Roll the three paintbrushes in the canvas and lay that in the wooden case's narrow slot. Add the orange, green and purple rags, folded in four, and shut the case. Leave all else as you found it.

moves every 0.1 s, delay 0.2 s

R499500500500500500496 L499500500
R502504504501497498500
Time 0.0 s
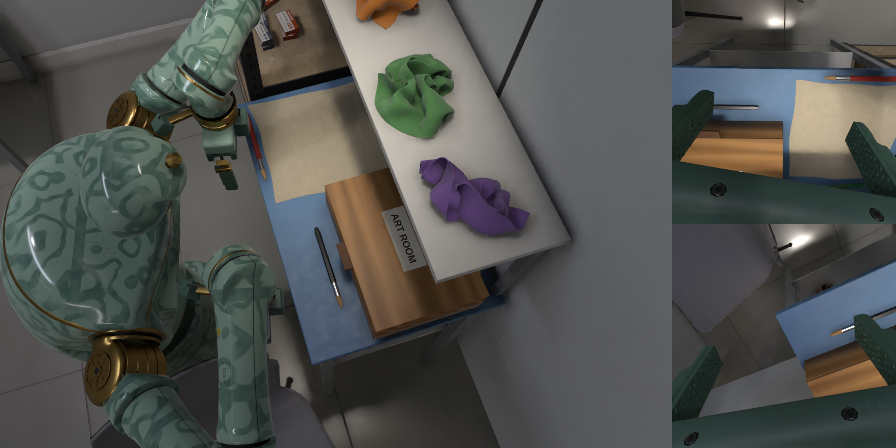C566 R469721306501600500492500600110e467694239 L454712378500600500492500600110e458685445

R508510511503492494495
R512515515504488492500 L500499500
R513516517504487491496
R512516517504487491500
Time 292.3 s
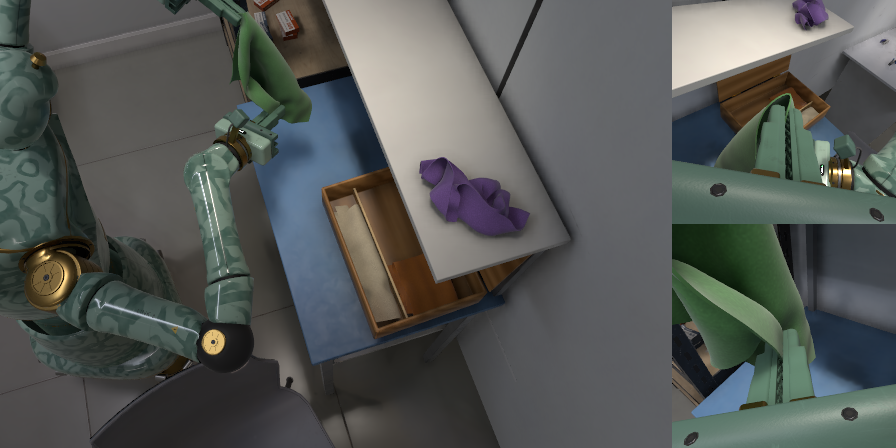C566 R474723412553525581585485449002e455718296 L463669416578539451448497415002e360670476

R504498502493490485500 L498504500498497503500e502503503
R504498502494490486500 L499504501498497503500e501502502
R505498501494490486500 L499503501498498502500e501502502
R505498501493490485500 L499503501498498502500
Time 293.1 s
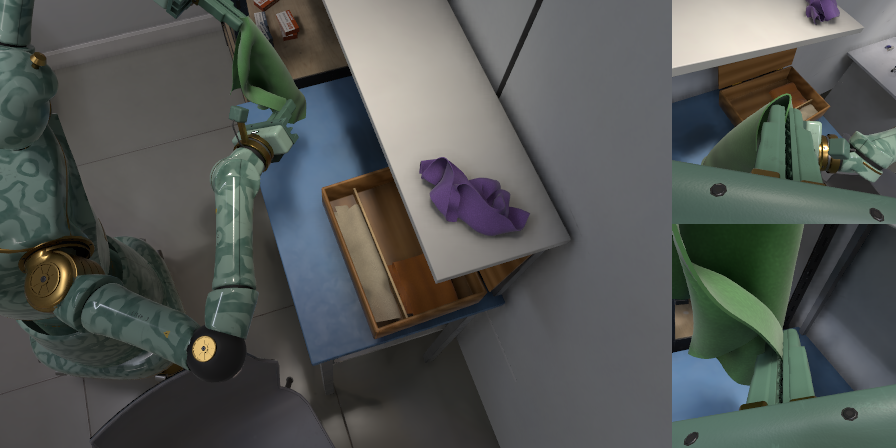C566 R478722413538524589579442481002e453714292 L462673417578542454454489412002e361673478

R504498502493490485500 L499504501
R504499501492490485500 L499503500498498502500e502503502
R505499501492490485500 L498503501498498502500
R506498501493490485500 L499503501498497502500e503504503
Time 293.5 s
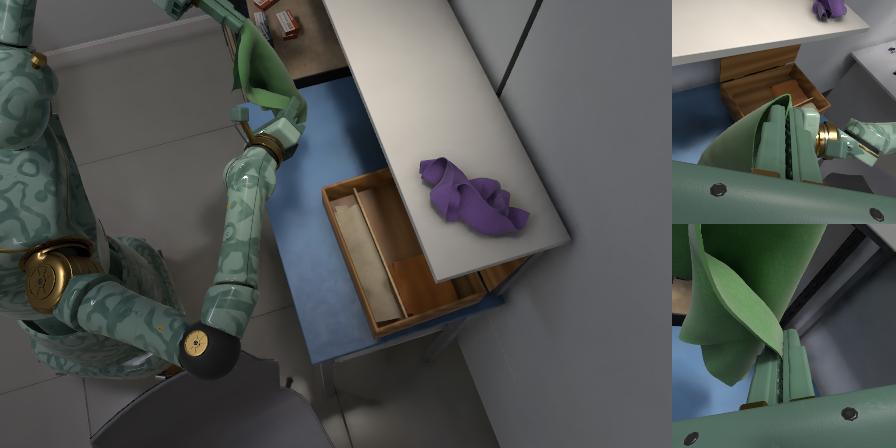C566 R480721414530526592567426499002e452708293 L462674417578543456457486411002e362674479

R506498501493491485500 L499504501498498502500
R505499501493491485500 L499504500498498503500
R504500502493490486500 L499503500498498503500e502503501
R504499501493489485500 L499503500499497502500
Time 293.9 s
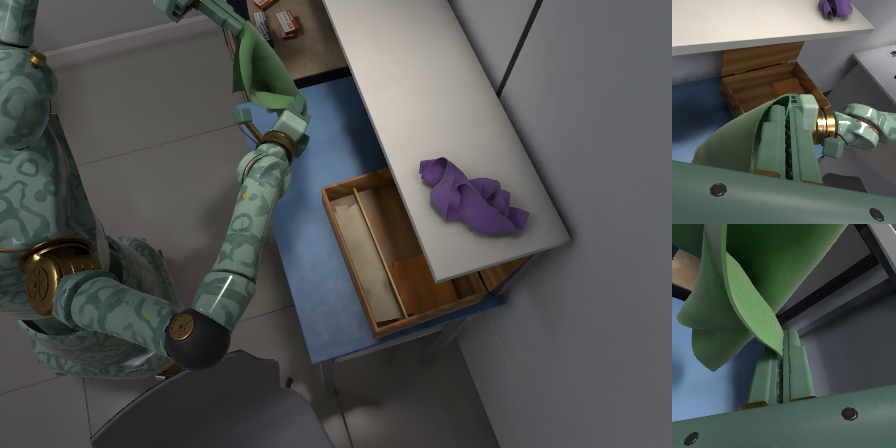C566 R483721415524530592549414515002e450700295 L462676418579544457461482410002e363675480

R504499501493489485500 L499504501498498502500e503505503
R504499501494490485500 L498503501498498502500e503504503
R505499501494490485500
R505500501493491486500
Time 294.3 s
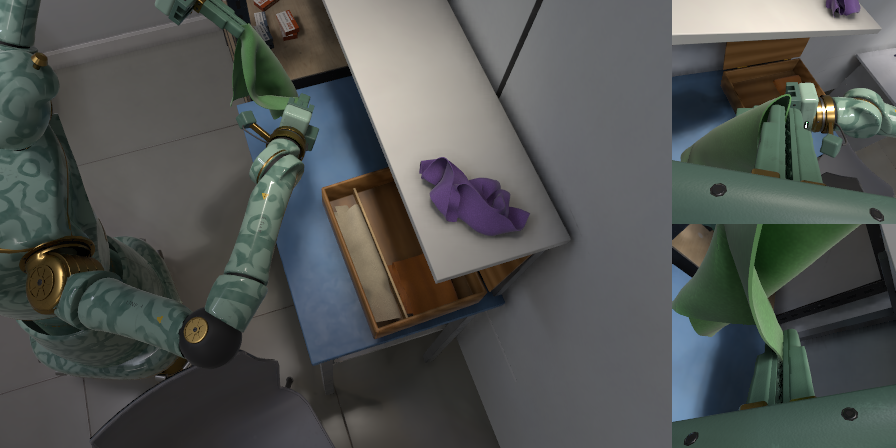C566 R485721415517535592527409530002e453706297 L462678418578546458464479409002e364676481

R503499500495494491500
hold
hold
hold
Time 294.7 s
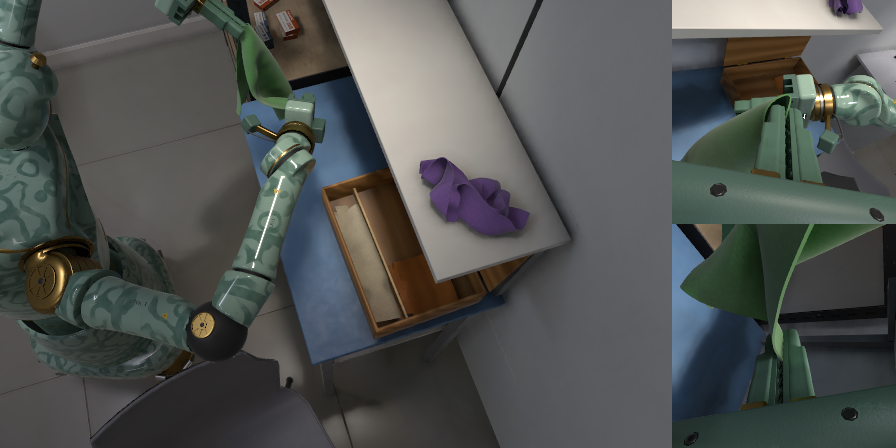C566 R487721416512541590507409540002e454708299 L462679418578547459466477409002e364677481

hold
hold
L499501499500499501500
L498505497500498502500e501501500
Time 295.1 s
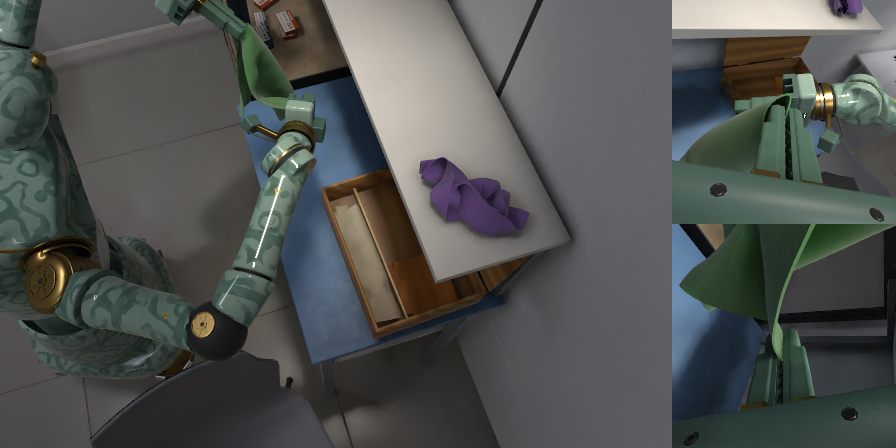C566 R487721416512541590506409540002e454708299 L462679418578547459466477409002e364677481

L497510495499496504500e503501499
L496516493498493506500e505500497
L495522491498489509500e507499494
L493528489497485512500e510499491
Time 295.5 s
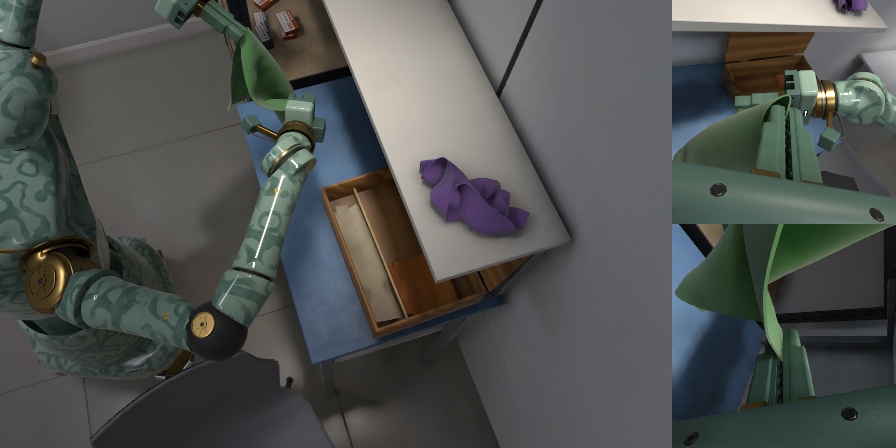C566 R487721416512541590506409540002e454708299 L461681417578549461469476408002e365677481

R499500500 L491532488494481515500e512498488
L489535489491476517500e515498485
L485537489488470520500e520501483
L483538488484464521500e524505482
